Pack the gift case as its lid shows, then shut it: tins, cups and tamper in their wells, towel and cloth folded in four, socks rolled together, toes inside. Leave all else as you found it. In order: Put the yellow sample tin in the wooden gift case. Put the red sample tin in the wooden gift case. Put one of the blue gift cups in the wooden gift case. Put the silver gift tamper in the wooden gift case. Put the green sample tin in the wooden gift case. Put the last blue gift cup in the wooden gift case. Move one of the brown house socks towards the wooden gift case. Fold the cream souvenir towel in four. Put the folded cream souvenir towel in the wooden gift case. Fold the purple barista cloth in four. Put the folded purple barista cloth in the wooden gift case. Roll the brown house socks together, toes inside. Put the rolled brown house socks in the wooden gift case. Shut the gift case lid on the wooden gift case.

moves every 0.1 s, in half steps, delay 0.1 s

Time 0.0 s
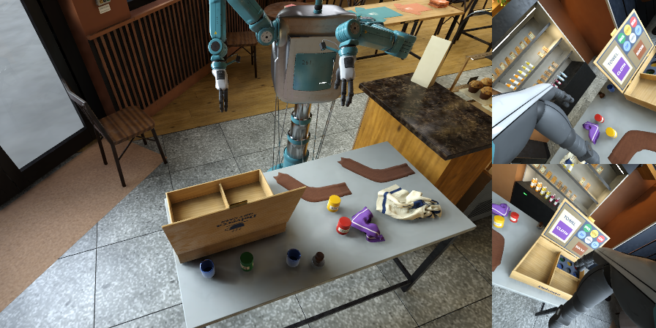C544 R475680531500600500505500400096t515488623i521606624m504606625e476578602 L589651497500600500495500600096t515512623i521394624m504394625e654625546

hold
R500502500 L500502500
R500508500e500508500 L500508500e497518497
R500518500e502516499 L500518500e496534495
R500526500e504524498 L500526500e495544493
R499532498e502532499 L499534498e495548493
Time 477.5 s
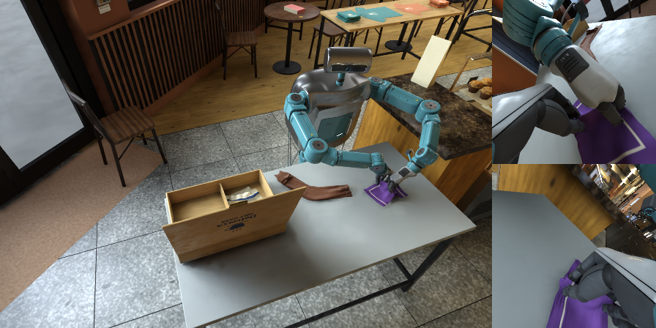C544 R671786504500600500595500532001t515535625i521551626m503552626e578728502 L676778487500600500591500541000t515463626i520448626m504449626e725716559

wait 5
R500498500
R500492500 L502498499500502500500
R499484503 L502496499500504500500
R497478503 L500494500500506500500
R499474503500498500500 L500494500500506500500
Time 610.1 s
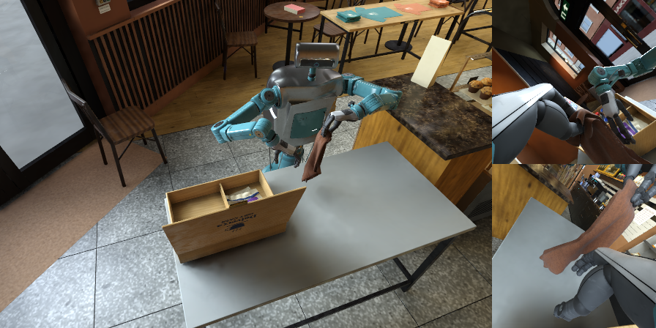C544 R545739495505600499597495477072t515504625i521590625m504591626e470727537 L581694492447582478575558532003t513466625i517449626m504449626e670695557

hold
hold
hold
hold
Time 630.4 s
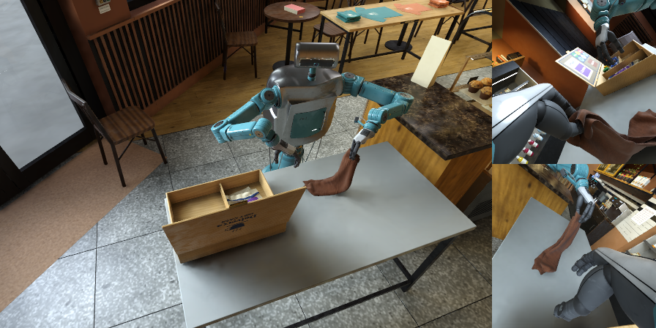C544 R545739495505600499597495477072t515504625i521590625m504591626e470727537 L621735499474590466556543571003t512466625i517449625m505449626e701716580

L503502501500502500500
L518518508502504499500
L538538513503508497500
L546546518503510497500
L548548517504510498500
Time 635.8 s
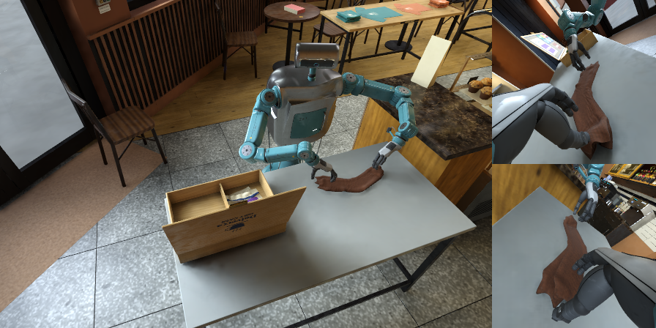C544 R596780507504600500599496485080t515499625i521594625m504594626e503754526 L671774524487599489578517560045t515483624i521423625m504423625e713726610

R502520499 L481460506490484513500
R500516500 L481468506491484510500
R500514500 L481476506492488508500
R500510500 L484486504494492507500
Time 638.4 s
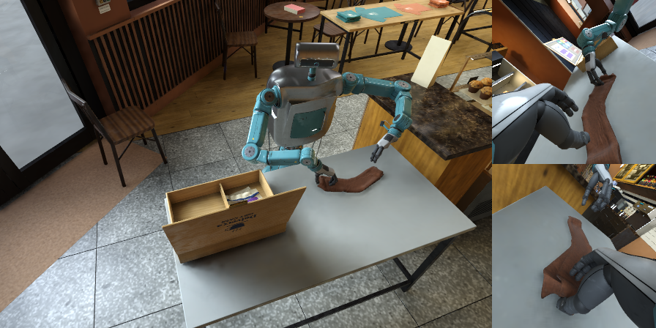C544 R600787506505600500600495492047t515514625i521576625m504575625e507755527 L664763525479595478565531569045t515483624i521423625m504423625e714722619

R506502500t500505500i500495500m500496500
R506504500i500495500m500496500
R506504500t500505500i500495500m500496501
R506504500499500498500t500506500i500495500m500496501
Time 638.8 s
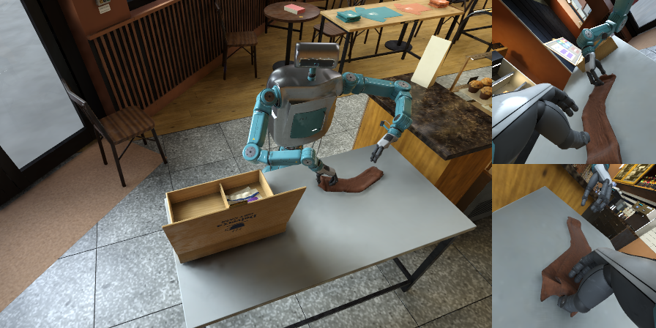C544 R601787506506600500600494492038t515517625i521570625m504570625e507756527 L664763525479595478565531569045t515483624i521423625m504423625e714722619

R506504500t500506500i500495500m500495500
R506504500501500497500t500506500i500495500m500495500
R506504500501500497500t500506500i500494500m500495500
R507504501t500507500i500494500m500495500
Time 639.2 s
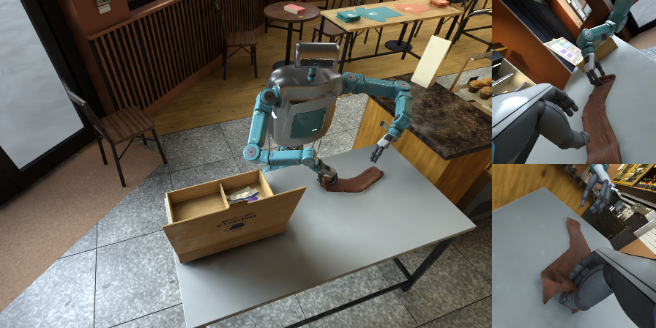C544 R602787505507600500599493492028t515522625i521565626m504565625e508756527 L664763525479595478565531569045t515483624i521423625m504423625e714722619

R507504501498500496500t500507500i500494500m500495500
R506504500t500507500i500494500m500495500
R506504500500500496500t500507499i500494499m500495500
R506504500500500494500t500508499i500493499m500495500
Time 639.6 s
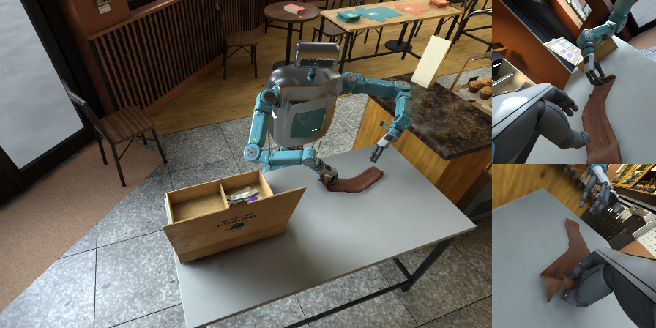C544 R604787505509600499599491492016t516528625i521559626m504559625e509757527 L664763525479595478565531569045t515483624i521423625m504423625e714722619

R504504500500500494500t500507500i500494500m500495500
R502504499500500496500i500495500m500495500
Rt499507499i500494499m500495500
Rt499509499i500493498m500494500
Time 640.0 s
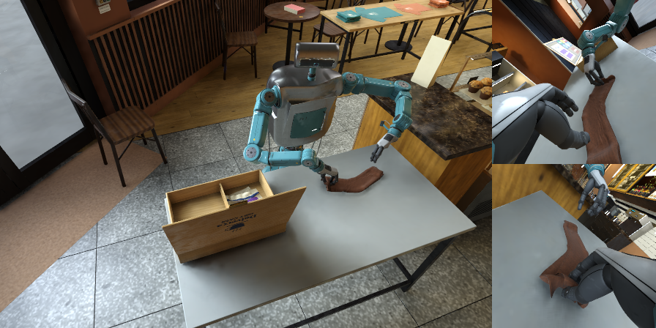C544 R605787505513599499599487492006t516532626i521553626m504554626e509757528 L664763525479595478565531569045t515483624i521423625m504423625e714722619

Rt499505498m500493499
Rt500514496i499493497m500496497
Rt501522493i498487495m501493496
Rt502528490i498484493m501492495
R500506500
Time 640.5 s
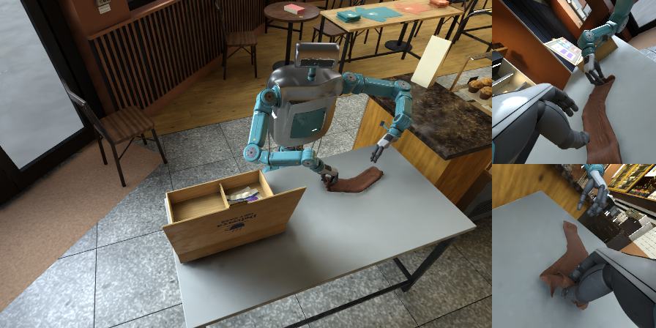C544 R605787505513599499599487492003t516533626i521552626m504551626e508757528 L664763525479595478565531569045t515483624i521423625m504423625e714722619

hold
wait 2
R500502500
R500500500
R500492500499500498500
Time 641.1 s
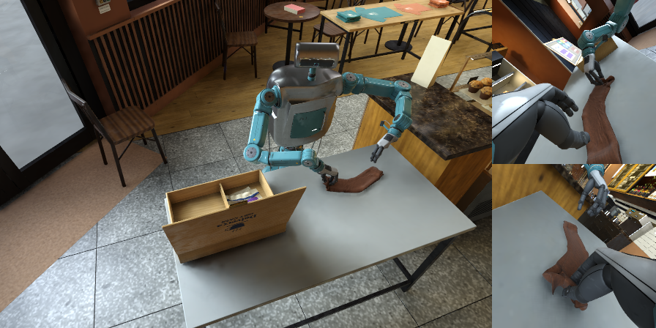C544 R605787506513599499599487492003t515533626i517551626m504550625e509757528 L664763525479595478565531569045t515483624i521423625m504423625e714722619

R502484499
R502478499500500496500
R502476499
R502476499
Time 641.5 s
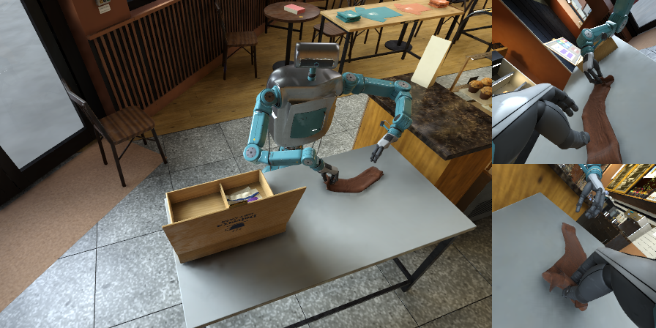C544 R605784505514599499599486493003t515533626i517551626m504550625e508757527 L664763525479595478565531569045t515483624i521423625m504423625e714722619

R504472498498502496500
R506462500500502494500
R506452500500500494500
R511442500499500492500
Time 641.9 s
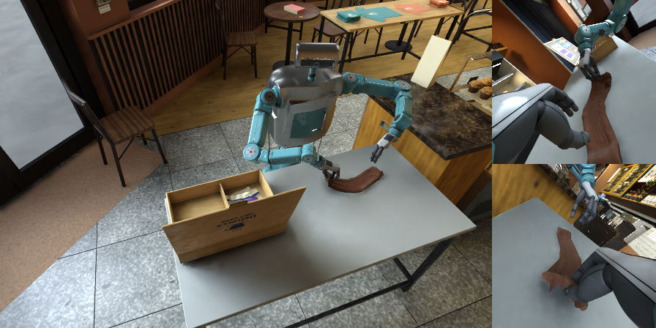C544 R606777505517598498598483492003t515533626i517552626m504550625e508755526 L664763525479595478565531569045t515483624i521423625m504423625e714722619

R513436499500502489500
R513434499500502489500
R511436500500500489500
R510436498500500489500
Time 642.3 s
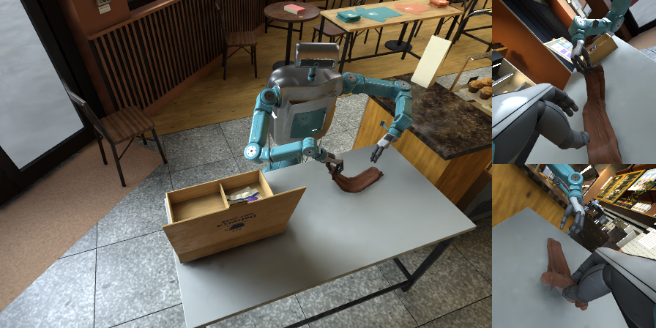C544 R609764505524597498597476491002t515533626i517552626m504550625e510752523 L664763525479595478565531569045t515483624i521423625m504423625e714722619

R506436500498502490500
R497434499498502490500
R486436497499502492500
R475438497501504491500
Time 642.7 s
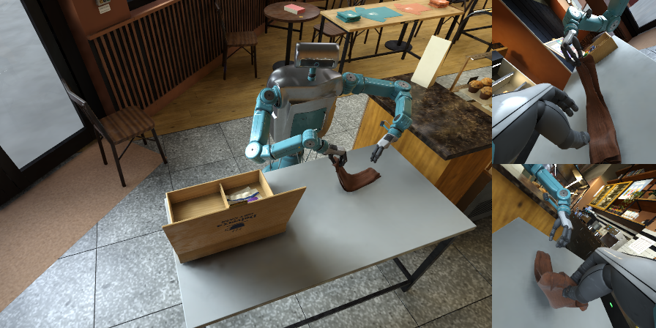C544 R610750505531595497594469491002t515534626i517552626m504550625e511748520 L664763525479595478565531569045t515483624i521423625m504423625e714722619

R469436498501506491500
R464438497499504492500
R464438497499504492500
R467438498499504492500
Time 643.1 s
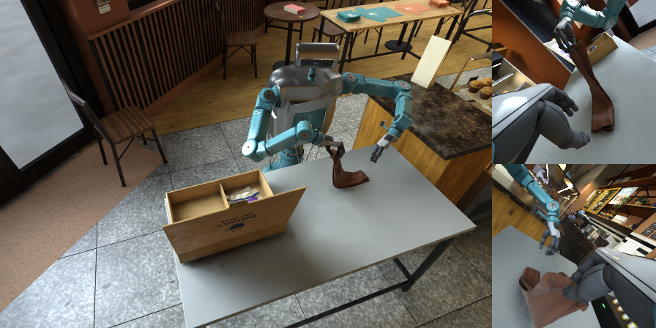C544 R605738504536593495592463488002t515534625i517552626m504550626e507743519 L664763525479595478565531569045t515483624i521423625m504423625e714722619

R467438498499504492500
R462442496499504492500
R457450496500504494500
R455458495500504494500
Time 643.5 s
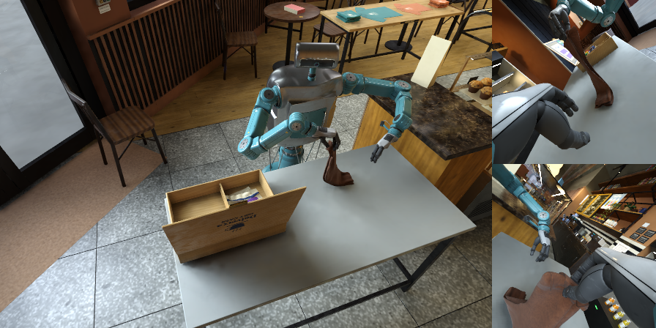C544 R598724504542591493589457486002t515534625i517552626m504550626e502738519 L664763525479595478565531569045t515483624i521423625m504423625e714722619

R449464493500504496500
R447466492500504496500
R447468492498504496500e456482514
R447468492498504496500
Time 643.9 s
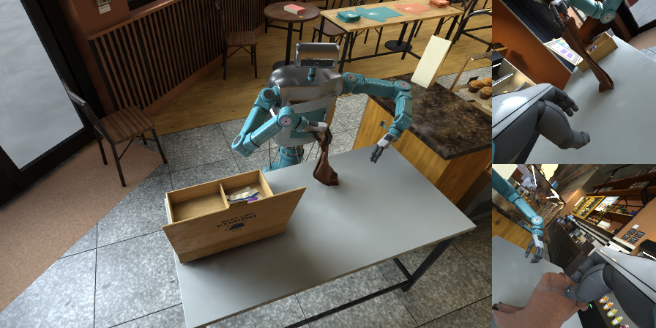C544 R586714502546588491587453483002t515534625i517552626m504551626e494735521 L664763525479595478565531569045t515483624i521423625m504423625e714722619

R448468493498504496500
R449470493500504496500
R452472494501504497500
R465480495499502498500m501492496
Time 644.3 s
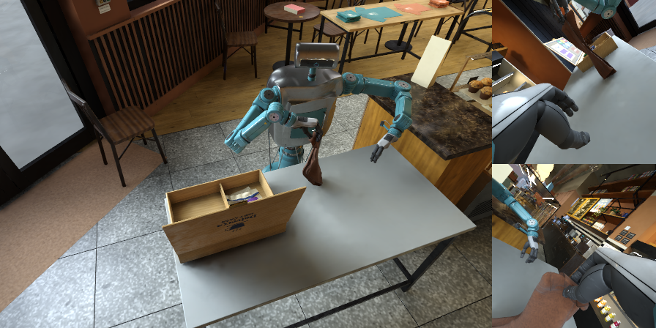C544 R575708501548587489585451481002t515534625i517552626m504551626e486731524 L664763525479595478565531569045t515483624i521423625m504423625e714722619

R480486498499502498500
R491494499
hold
hold
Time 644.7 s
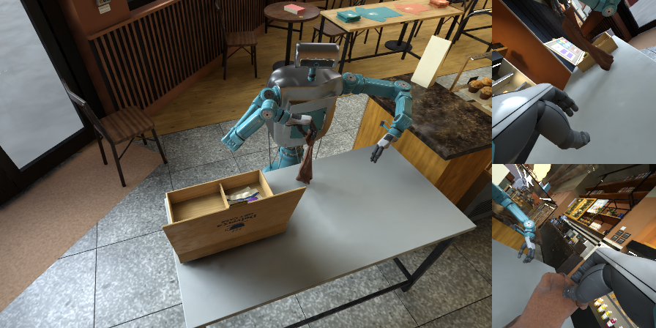C544 R569704500549586488584449480002t515534625i517552626m504551626e483730526 L664763525479595478565531569045t515483624i521423625m504423625e714722619

hold
hold
hold
R502500499
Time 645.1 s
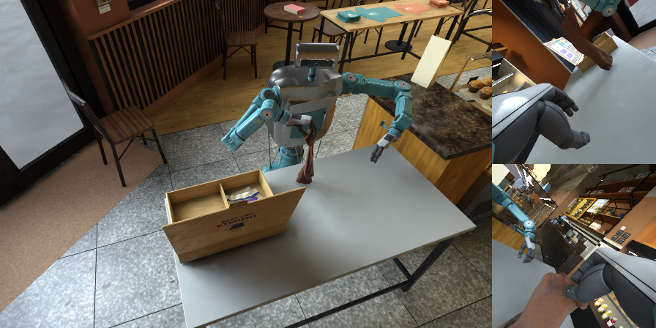C544 R569704500549586488584449480002t515534625i517552626m504551626e483730526 L664763525479595478565531569045t515483624i521423625m504423625e714722619

hold
hold
hold
hold
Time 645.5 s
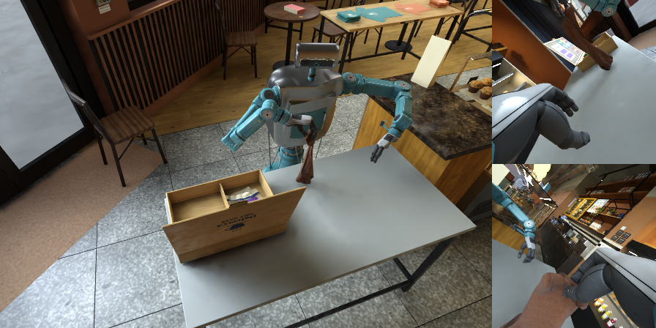C544 R570704500549586488584450480002t515534625i517552626m504551626e483730526 L664763525479595478565531569045t515483624i521423625m504423625e714722619

hold
hold
hold
hold
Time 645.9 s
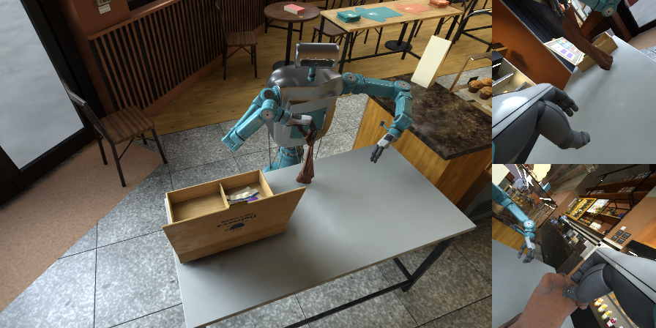C544 R570704500549586488584449480002t515534625i517552626m504551626e483730526 L664763525479595478565531569045t515483624i521423625m504423625e714722619

hold
hold
hold
hold
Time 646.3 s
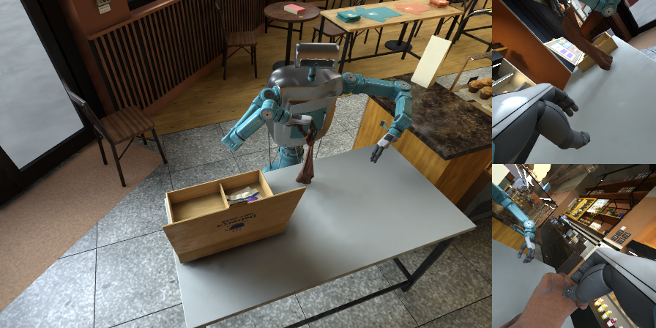C544 R570704500549586488584449480002t515534625i517552626m504551626e483730526 L664763525479595478565531569045t515483624i521423625m504423625e714722619

hold
hold
hold
hold
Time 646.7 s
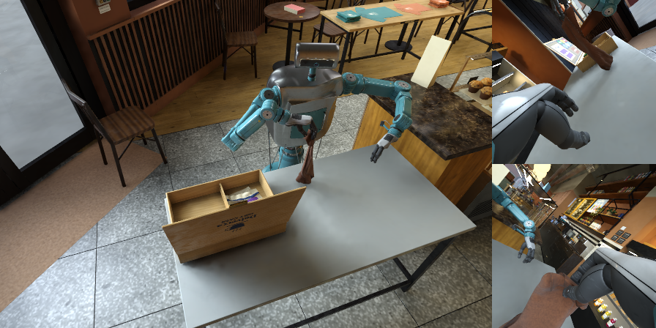C544 R570704500549586488584449480002t515534625i517552626m504551626e483730526 L664763525479595478565531569045t515483624i521423625m504423625e714722619

hold
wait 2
R500492500e503494501 L498492501e494514502
R499478503e503482503 L498478501e489530505
R499470503e504474505 L501472502e482536503
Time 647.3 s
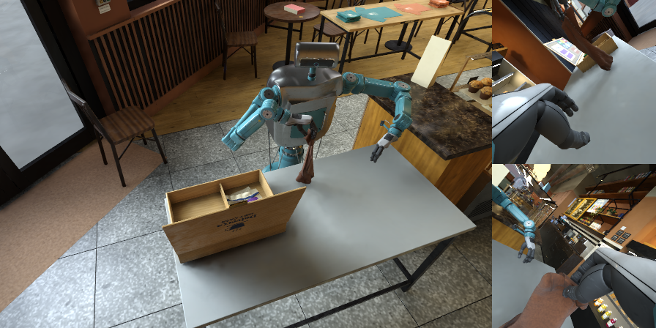C544 R570703500549586488584449480002t515534625i517552626m504551626e483730526 L664762525479595478565531569045t515483624i521423625m504423625e714723619

R500478500e504478505 L500478500e478542500
R503494497e505492502 L501492497e480544498
Le488530498
hold
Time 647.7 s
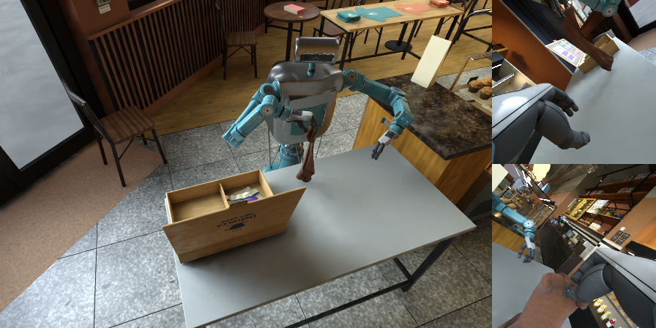C544 R570699500549586488584450480002t515534625i517552626m504551626e484726527 L664758525479595478565531569045t515483624i521423625m504423625e710732619

R498498501
hold
hold
hold
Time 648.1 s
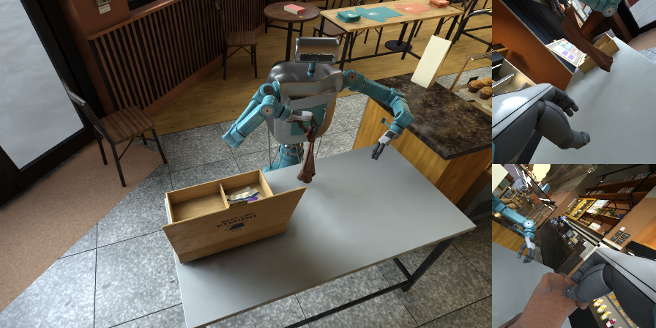C544 R570699500549586488584449480002t515534625i517552626m504551626e484726526 L664758525479595478565531569045t515483624i521423625m504423625e710733618

Re485486506
Re467468514
Re458456519
Re463456520
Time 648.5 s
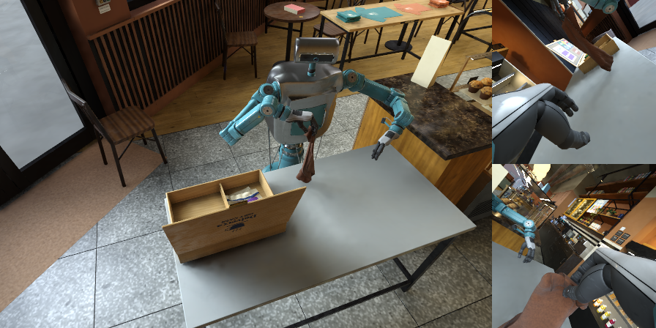C544 R570699500549586488584450480002t515534625i517552626m504551626e481723528 L664758525479595478565531569045t515483624i521423625m504423625e710733618

Re467458520
Re472458520
Re475462519
hold
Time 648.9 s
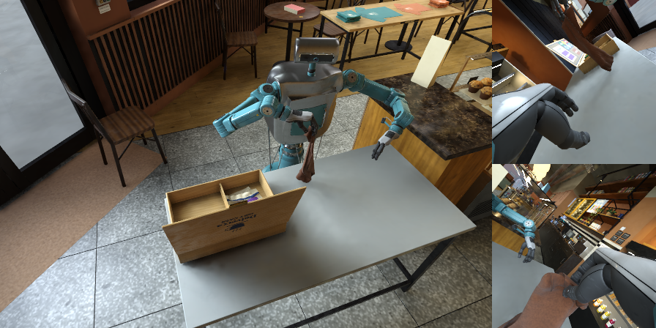C544 R570699500549586488584450480002t515534625i517552626m504551626e474714532 L664758525479595478565531569045t515483624i521423625m504423625e710733618

hold
hold
hold
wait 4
R495500498500504500500
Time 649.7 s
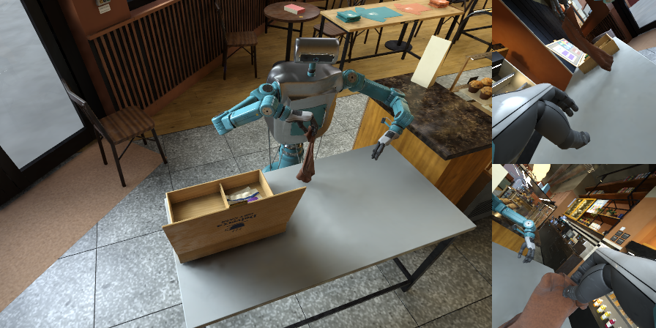C544 R570699500549586488584449480002t515534625i517552626m504551626e472711533 L664758525479595478565531569045t515483624i521423625m504423625e710733618

R487502495500510500500
R476506488500520500500
R467508483500530500500
R462508481500534500500
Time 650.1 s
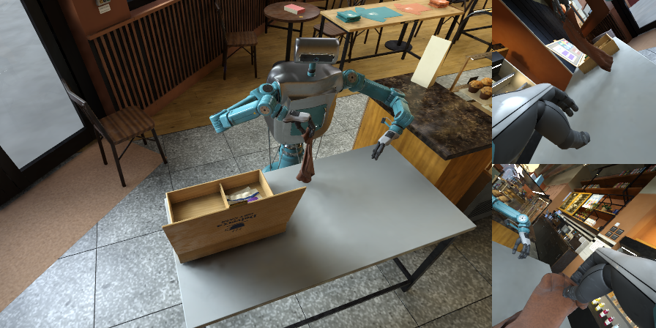C544 R566700498548586483581450471002t514534625i517552626m504551626e469710536 L664758525479595478565531569045t515483624i521423625m504423625e710733618

R460508482500536500500
R457508481500538500500
R459508480500536500500
R466510481501532502500
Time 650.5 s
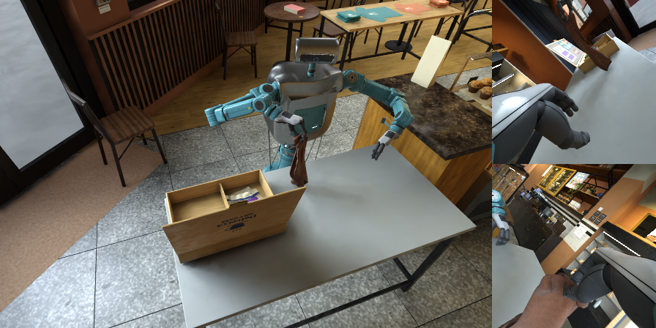C544 R557702493541586471570449450002t514534625i517552626m504551626e463708544 L664758525479595478565531569045t515483624i521423625m504423625e710733618

R479514485501528502500
R504518494500518500500
R529522501500508500500
R548524506500500500500e521508467
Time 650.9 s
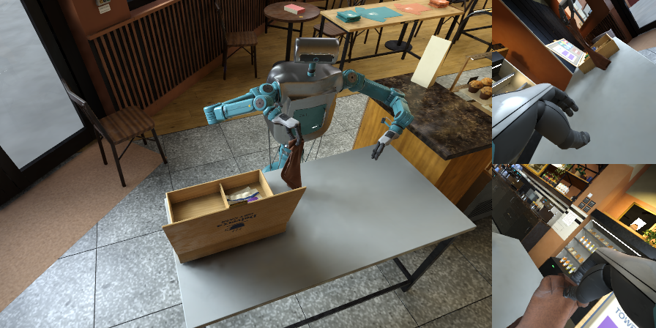C544 R554705491536587465561450439002t514534625i517552626m504551626e461707547 L664758525479595478565531569045t515483624i521423625m504423625e710733618

R555526508498496501500e528510463
R557526511498494501500
R557526511500494500500
R556526509500492500500
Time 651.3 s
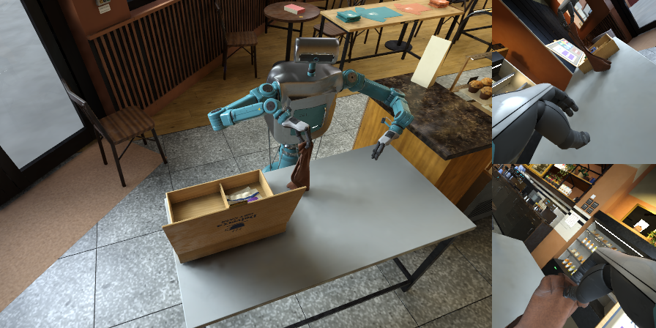C544 R565710492536586465563450440002t514534625i517552626m504551626e467710539 L664758525479595478565531569045t515483624i521423625m504423625e710733618

R553530508500490500500
R551536507499486498500
R548538506499482498500
R545542505499480498500
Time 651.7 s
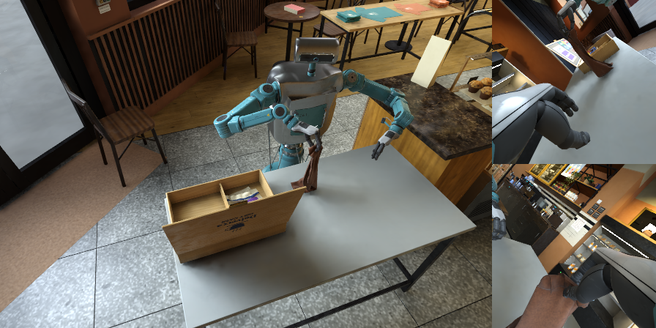C544 R577717494539586468567449446002t514534625i517552626m504551626e474715532 L664758525479595478565531569045t515483624i521423625m504423625e710733618

R545544505498478496500
R545544503498476496500
R545544503499476498500
R545544503499478498500
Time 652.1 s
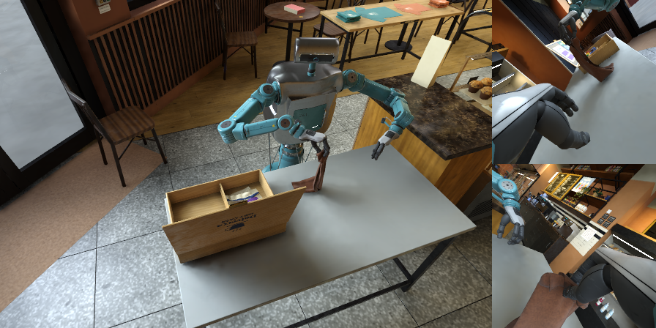C544 R588727496546585475575448459002t514534625i517552626m504551626e478721529 L664758525479595478565531569045t515483624i521423625m504423625e710733618

R545544503498478496500
R543544504498476496500
R540540503498478496500
R527524502499488498500
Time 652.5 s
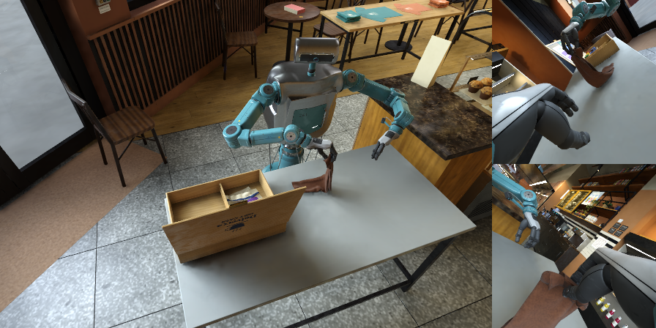C544 R598737497551584483580446473002t515534625i517552626m504551626e484726527 L664758525479595478565531569045t515483624i521423625m504423625e710733618

R509508501500496500500
hold
hold
R500500500
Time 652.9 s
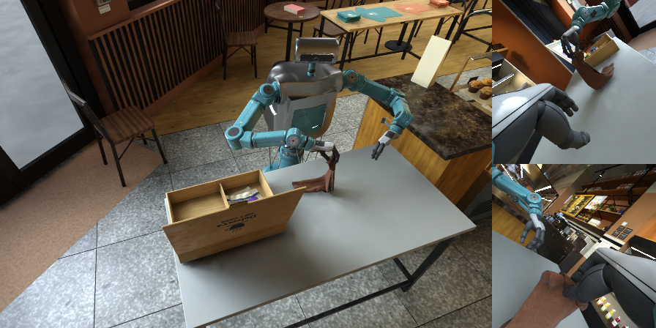C544 R600739497552584484580445476002t515534625i517552626m504551626e487727525 L664758525479595478565531569045t515483624i521423625m504423625e710733618

hold
hold
R518518501499490498500
R538538502499480498500
R545546503500476496500
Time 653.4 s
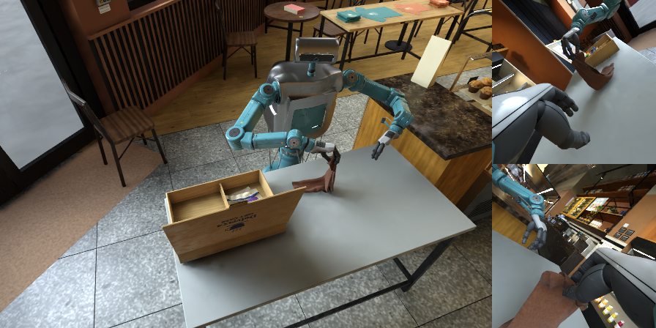C544 R602741497554583487581445480002t515534625i517552626m504551626e488728525 L664758525479595478565531569045t515483624i521423625m504423625e710733618

R540542503500476494500
R538540502500476494500
R538542502500476494500
R538540502500476494500
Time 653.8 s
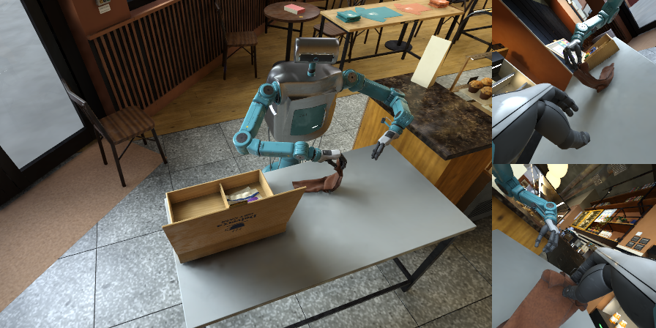C544 R611750498558581497581442495002t515534625i517552626m504551626e496733523 L664758525479595478565531569045t515483624i521423625m504423625e710733618

R538540502500474494500
R538540502500474494500
R538540502499476492500
R536540503499476492500
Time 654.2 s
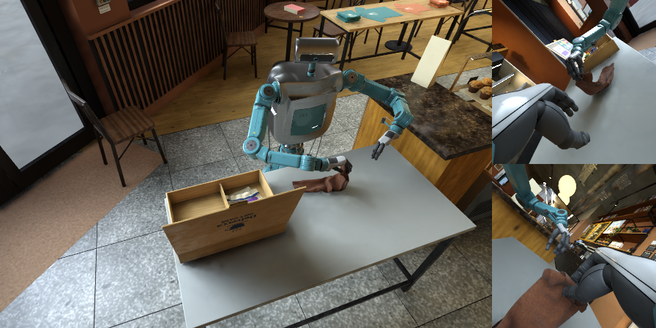C544 R620759499562578509578438509002t516534625i517552626m504551626e508743523 L664758525479595478565531569045t515483624i521423625m504423625e710733618

R536540503501476493500e568520502
R533536502501478493500
R528534504500482494500
R521530504500486494500
